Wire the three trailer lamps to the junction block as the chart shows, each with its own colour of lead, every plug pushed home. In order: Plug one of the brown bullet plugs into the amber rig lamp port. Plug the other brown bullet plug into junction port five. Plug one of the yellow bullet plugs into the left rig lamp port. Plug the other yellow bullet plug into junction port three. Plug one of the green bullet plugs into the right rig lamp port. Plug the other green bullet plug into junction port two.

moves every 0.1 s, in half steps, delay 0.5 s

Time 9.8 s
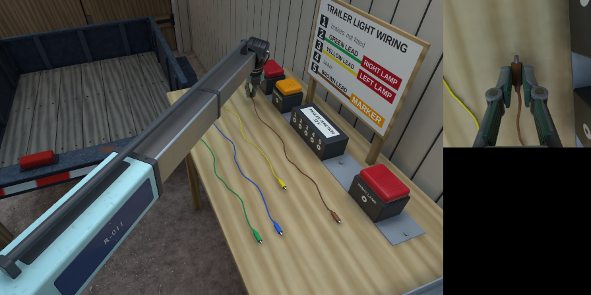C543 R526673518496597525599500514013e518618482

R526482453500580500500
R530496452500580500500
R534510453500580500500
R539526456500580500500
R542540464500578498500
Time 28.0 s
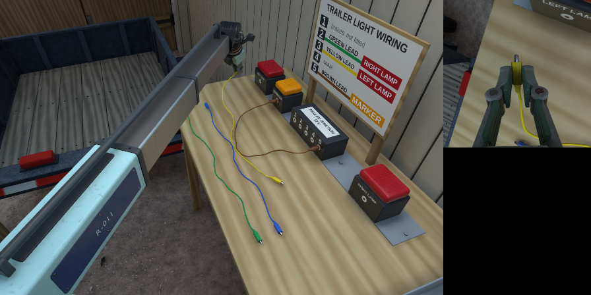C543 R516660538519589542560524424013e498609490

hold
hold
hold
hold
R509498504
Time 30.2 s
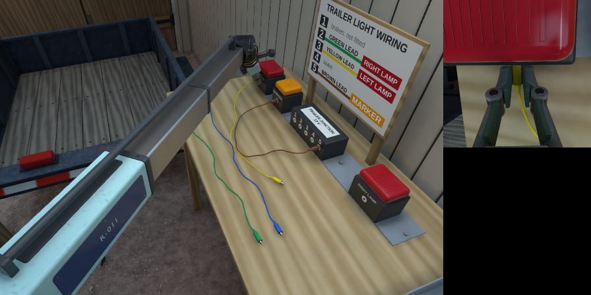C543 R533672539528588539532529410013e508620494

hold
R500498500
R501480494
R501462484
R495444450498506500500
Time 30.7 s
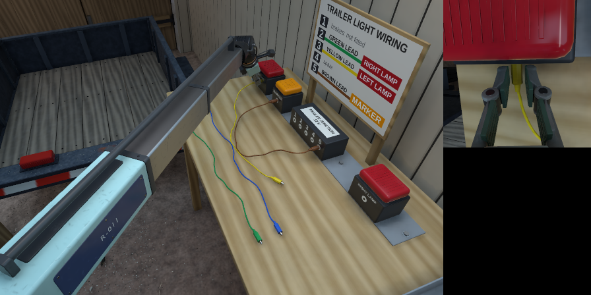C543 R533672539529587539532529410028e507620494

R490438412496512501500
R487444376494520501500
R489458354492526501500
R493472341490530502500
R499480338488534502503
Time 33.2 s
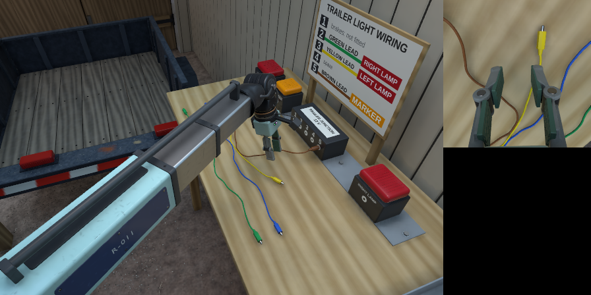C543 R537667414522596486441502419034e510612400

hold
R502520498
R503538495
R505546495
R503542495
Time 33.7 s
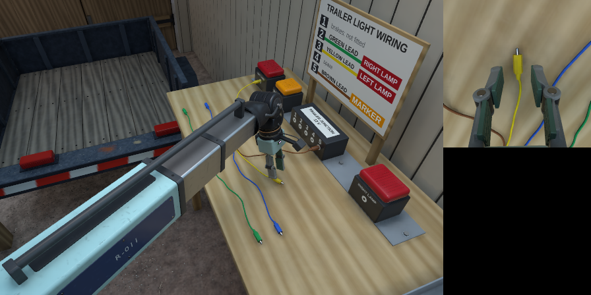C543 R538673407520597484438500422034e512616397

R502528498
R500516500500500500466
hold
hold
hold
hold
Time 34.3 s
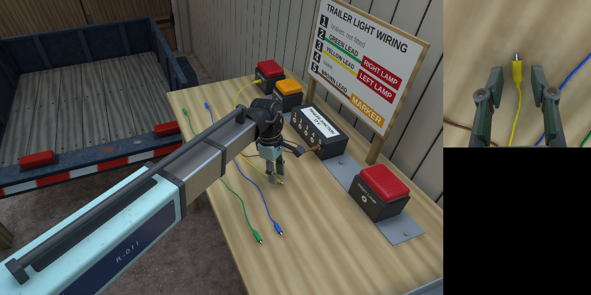C543 R539680407520597484438500422034e512623396

hold
R500494500500498500500
R503458506500490500500
R508418519500476500500
R517386546500456500500
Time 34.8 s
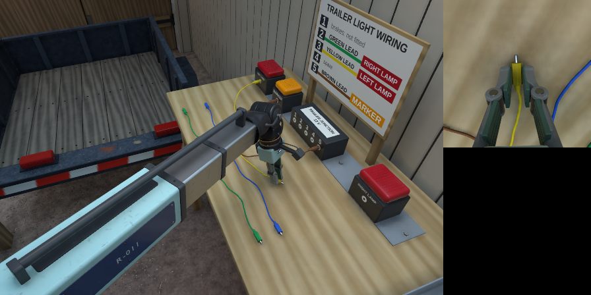C543 R539681407520597484438500422013e512623396

R526380573500438500500
R539398601500424500500
R546426620500418500500
R555466634500416500500
R560500637500416500500
R564538629502422498500
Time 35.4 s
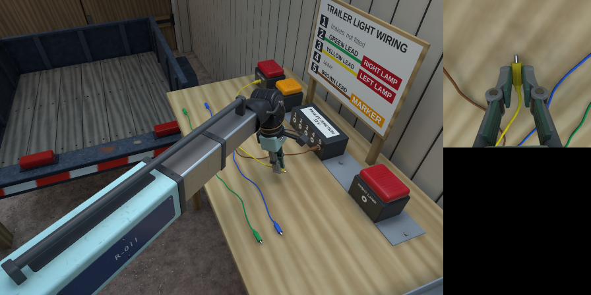C543 R540669411522597487450500413013e512615397

R563564610502430500500
R555578579502448500500
R542574551502466500500
R527552526502482500500
hold
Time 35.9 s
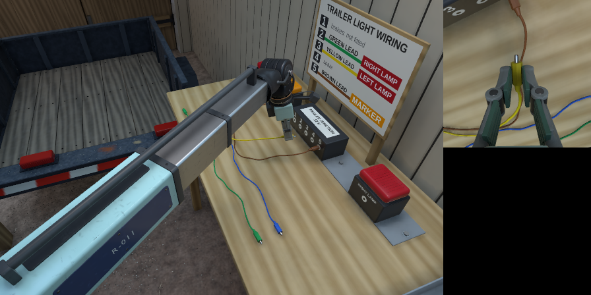C543 R551659438525597502509499400013e522604416

hold
hold
hold
R509500502
R518500507
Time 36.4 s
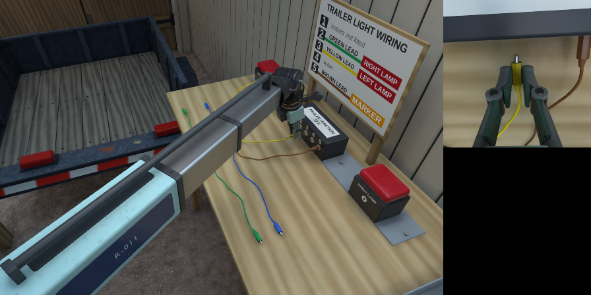C543 R559672449524597509534500406013e531615423

R520500509
R520500509
R520498507
R521498506
R526500507
R528500509
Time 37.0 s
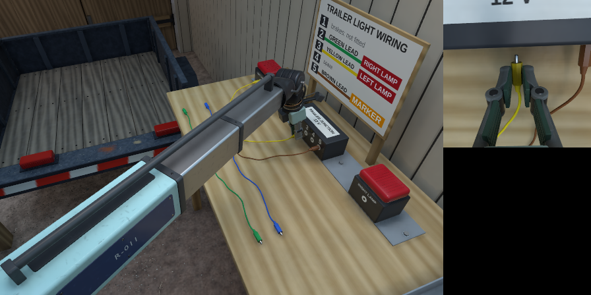C543 R562672449524597509534500406013e533616424

R524500510500500498500
hold
R505500503
R496502499
hold
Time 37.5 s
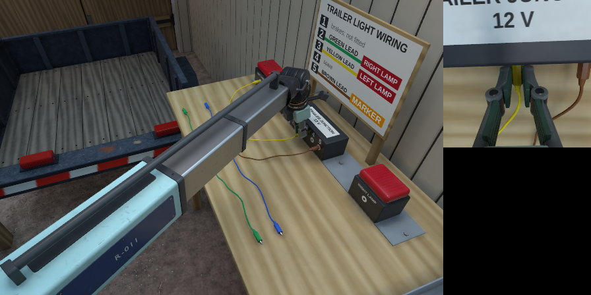C543 R565672450523597509534500406013e537615426

R496500499
hold
R498500498
hold
hold
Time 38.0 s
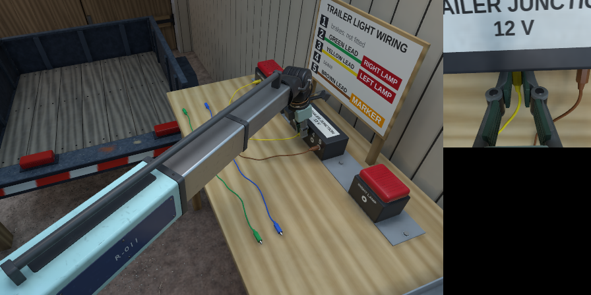C543 R565672451524597509534500406013e537615426

R498500498500500500515
hold
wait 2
R498490500
R498470500
R485450482500506500500
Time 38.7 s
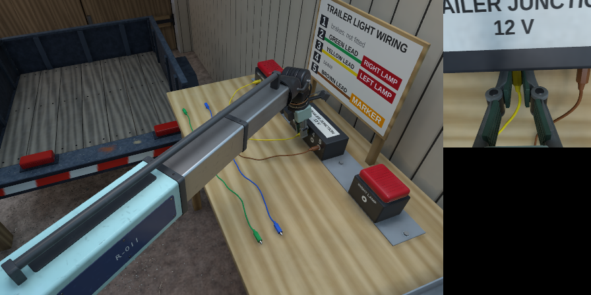C543 R565672451525597509534500406016e536615426

R464438450500518500500
R441440413500532500500
R426452383500546500500
R421466368500556500503
R421480358500566500500
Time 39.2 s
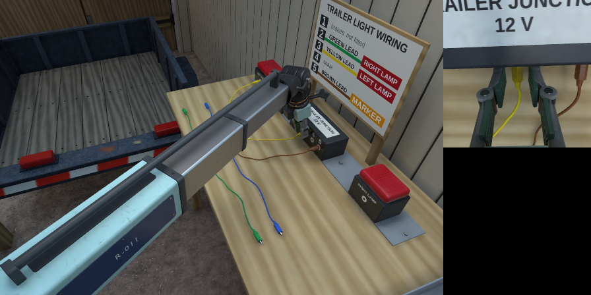C543 R565668450525596509533500406028e535612425

R424488353500572500500
R426492351498576500500
R428498351498578500500
R428502353498580500500
R430508350500580500503
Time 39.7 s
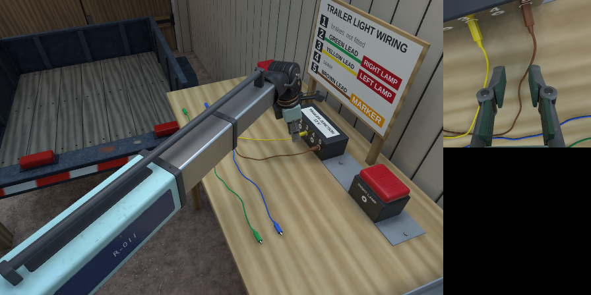C543 R551659429526596501503500400031e521604408

R432512350500580500500
R432518350500576500504
R434526349498574500500
R437536357498566500500
R443548366498560502500
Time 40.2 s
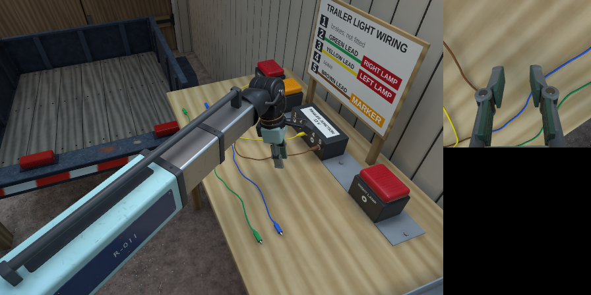C543 R536659399523597488451500413031e508604386

R455554390500546500500
R467560421500534500500
R481550453500520500500
R490534477
hold
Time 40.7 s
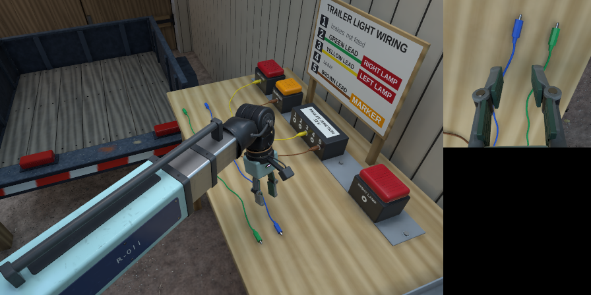C543 R523664369514597478416500446035e499609363

hold
hold
hold
R501518496500500500497
R501536492
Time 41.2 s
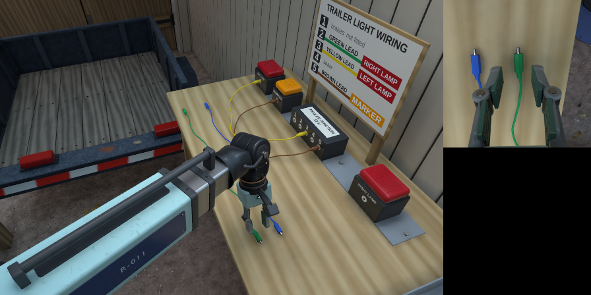C543 R519673359511597476408500460035e496616354

R502546491
R501540494
R502528498
R500516500500500500468
hold
hold
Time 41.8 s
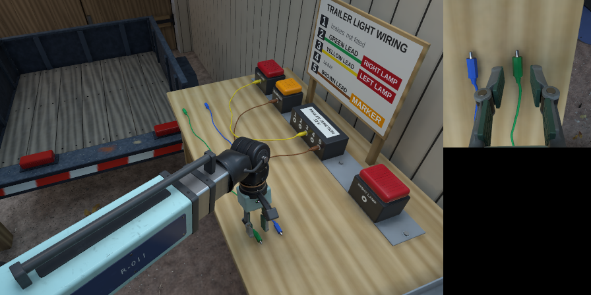C543 R519678358510597476408500460032e496619353

hold
R500494500500498500500
R507458503500488500500
R519416505500476500500
R547382512500456500500
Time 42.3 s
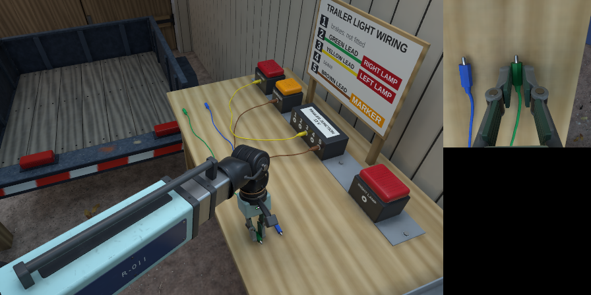C543 R519681357511597476408500460013e496622353

R572372517500438500500
R600384526498424500500
R620406531498418500500
R632434535500414500500
R639456538500414500500
R641480537500414498500
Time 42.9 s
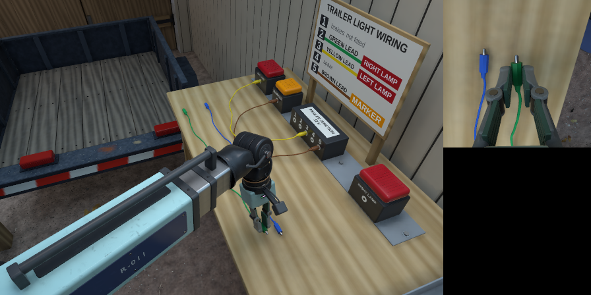C543 R525666359515597479418500443013e499610353

R643498539500414498500
R643522539500414498500
R643542539500414498500
R635566538502420498500
R618584535502428500500
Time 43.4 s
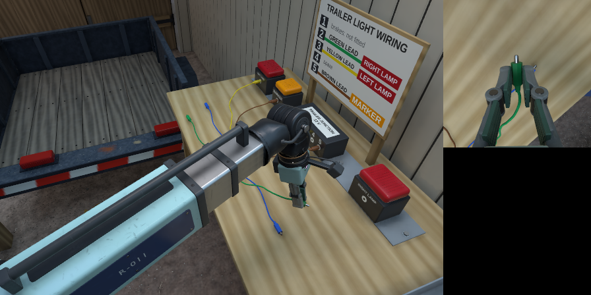C543 R550652366523597490463500407013e518598355

R590590526500448500500
R560582517500466500500
R532556508500482498500
hold
R504510501
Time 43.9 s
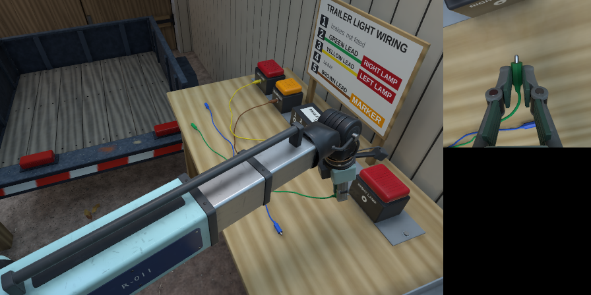C543 R578661373525597505519500402013e543606357

hold
hold
hold
R509498504
R518498507
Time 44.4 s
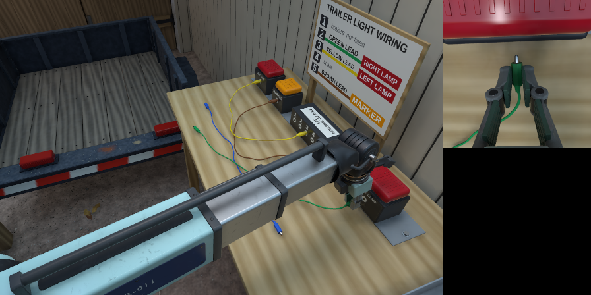C543 R586672376525597508534500406013e551615358

R522498508
R520500509
R520500507
R520500509
R524500508
R528500511
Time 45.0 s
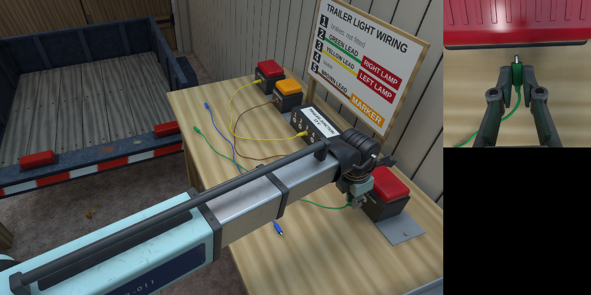C543 R588672377525597508534499406013e553615359

R526500509
R520500509
R505500503
R498502500
R496502499
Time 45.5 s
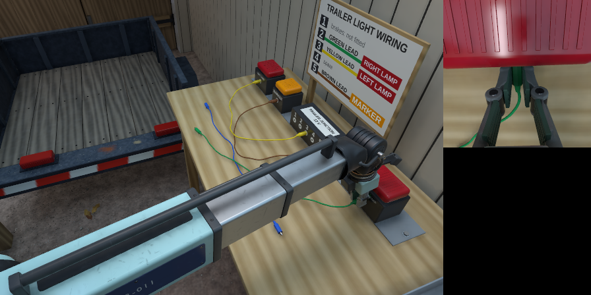C543 R591672378524597508534499406013e556615360

hold
hold
hold
R498500498500500502515
hold
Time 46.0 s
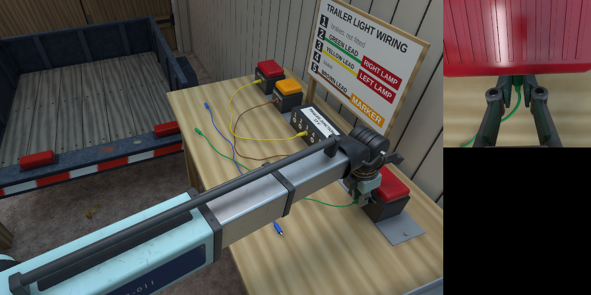C543 R592672378524597508534499406013e557615360

hold
hold
R500496500
R498480500
R492460503500498500500
R461444519500490500500
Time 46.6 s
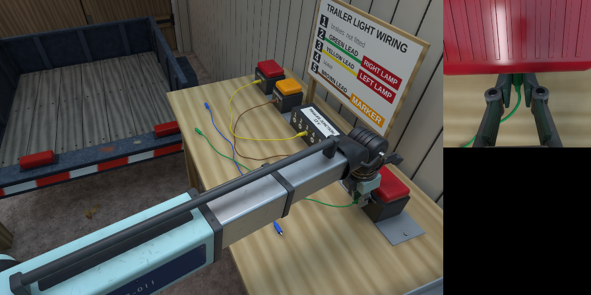C543 R591672378524597509534500406027e556615360

R426438540500480500500
R390446563500466500500
R372458580500456500500
R364470590500448500500
R363480596500444500503
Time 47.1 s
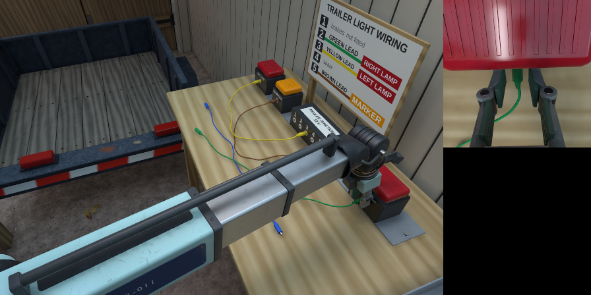C543 R591668378524597509534500406028e555611360

R362486599500438500500
R364490600500436500500
R364494602500432502500
R365496604500430502500
R365498604502428502500
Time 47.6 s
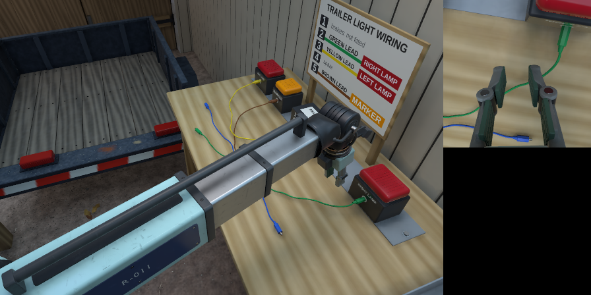C543 R569659392521597514557500418028e535604369

R365502604502428502500
R367504604502428502500
R367508606500428502503
R367510608500428500500
R369514607500428500500
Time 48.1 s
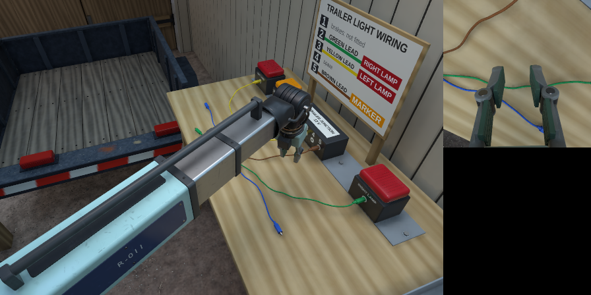C543 R544657410514597521585499448031e519602380

R369516607500432502500
R371520607500434502500
R371526607500438502500
R373532607500442502500
R380540601500448502500
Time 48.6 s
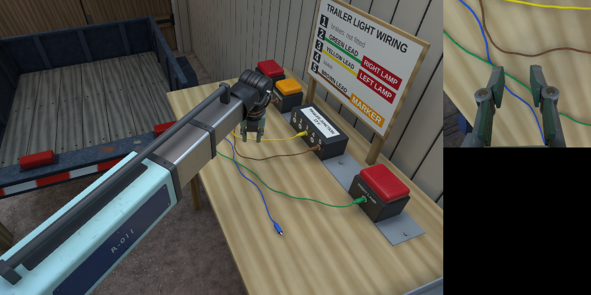C543 R514658434500597526600500500034e499604400

R391548593502454502500
R416554572502466500500
R442554549502478500500
R469540528500488500500
hold
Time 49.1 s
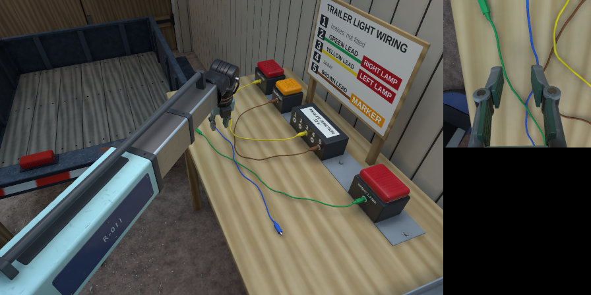C543 R491662453490597523592500540034e486607417

hold
R498502500
hold
hold
R498520502
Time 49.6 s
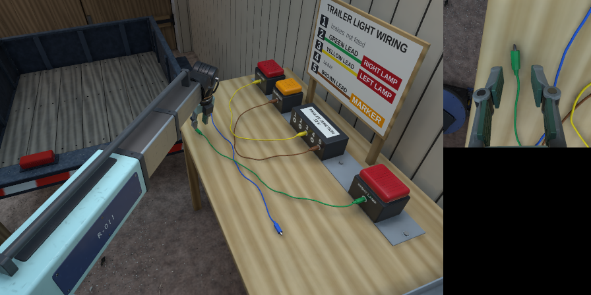C543 R475673467485597520580500560034e475616432

R496538503
R494546503
R496540503
R498528500
R500516500500502500466
R500508500
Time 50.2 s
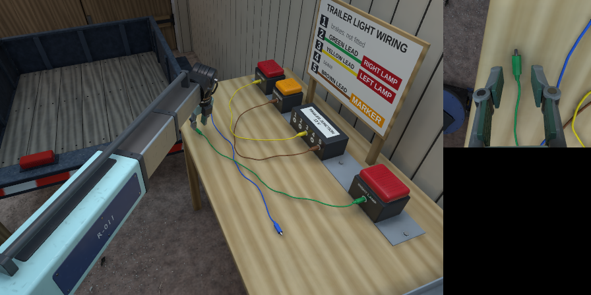C543 R474674468484597520579500561034e475619433

hold
hold
R500494500
R506460499500510500500
R516420499500522500500
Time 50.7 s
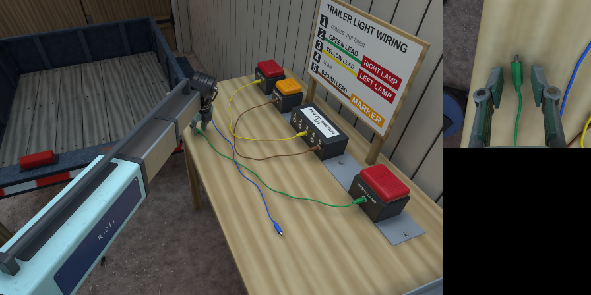C543 R473681468484597520580500560025e475623433

R542384494500542500500
R565374490500558500500
R593382485500572500500
R609400482500578500500
R620424480500580500500
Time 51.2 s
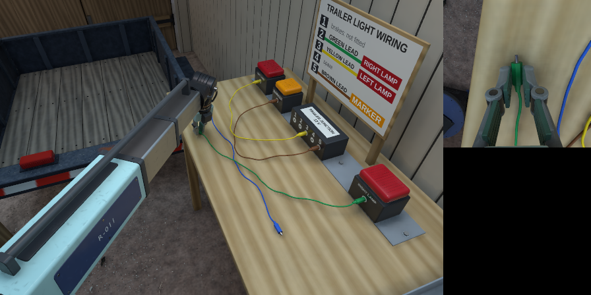C543 R474678468485597521581500558013e475619432

R627444481500582500500
R629462480500582500500
R631474482500582500500
R631486482500582498500
R633498482500580498500
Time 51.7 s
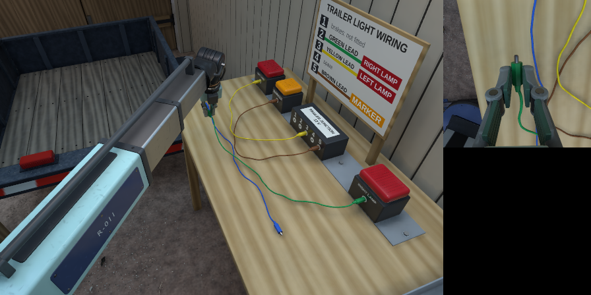C543 R487657466494597525597500524013e481603429

R635512481500582498500
R635524481500582500500
R637542483500582500500
R636558485500580500500
R626578489500574498500
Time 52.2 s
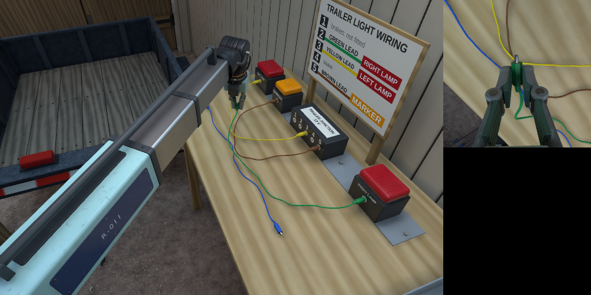C543 R512649462507597525595501468013e497595426

R608592492500564498500
R579592498500548498500
R553580500500530500500
R529552501500516500500
hold
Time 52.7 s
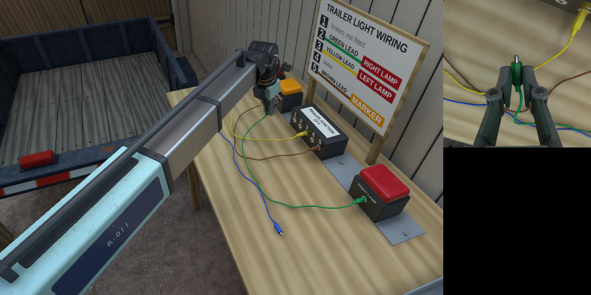C543 R540654459519597516563501422013e516600428

hold
R500502500
hold
hold
R509500504
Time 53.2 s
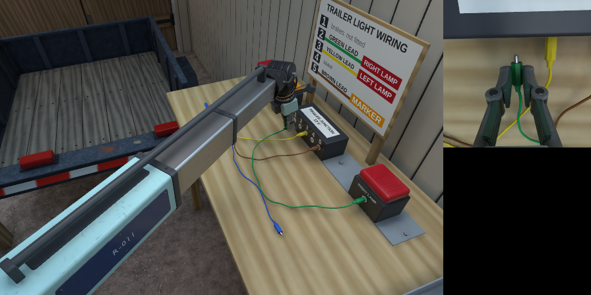C543 R556671458524597509534500406013e528615432

R518498507
R522498508
R520500507
R520500507
R521500506
R526500509
R528502511
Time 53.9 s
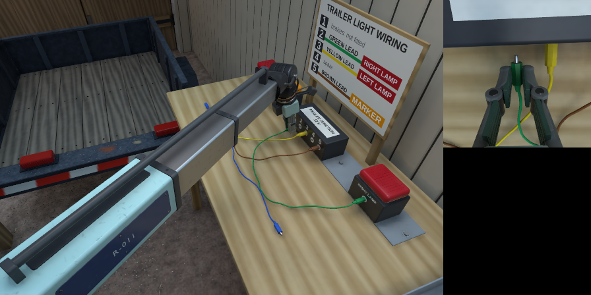C543 R557672458524597509534500406013e529616433

R524502510
hold
R504502501
R496502499
hold
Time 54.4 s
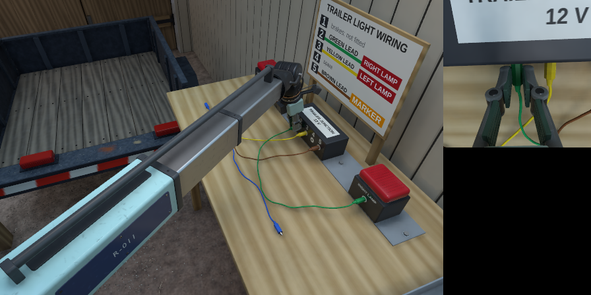C543 R561672460523597509534500406013e534615435

R496502499
hold
hold
R498500498500500500515
hold
